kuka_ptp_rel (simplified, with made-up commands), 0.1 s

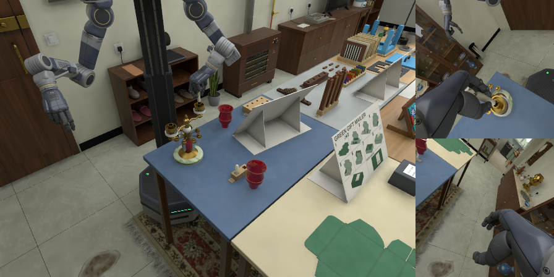R joints 74 32 -47 99 49 -89 -34, 435 -387 307, 1 1 -100, 93 38 1, 60, tips 15 9 124, 24 84 125, 6 84 125, -10 40 66, -21 39 59. L joints 87 36 -88 118 73 -94 -55, 305 154 303, 0 0 -100, -13 99 0, 7, tips 15 -35 124, 24 -57 125, 5 -58 125, -10 -42 56, -22 -42 50. Torso joints 786. Base. Camera 1386 -27 917, -76 16 -63, 20 98 0

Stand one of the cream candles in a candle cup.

R: GRIP(60.3)
L: PTP_REL {A1 0.44, A2 -0.20, A3 -0.15, A4 -0.50, A5 0.36, A6 0.02, A7 -0.58}
L: GRIP(0.0)
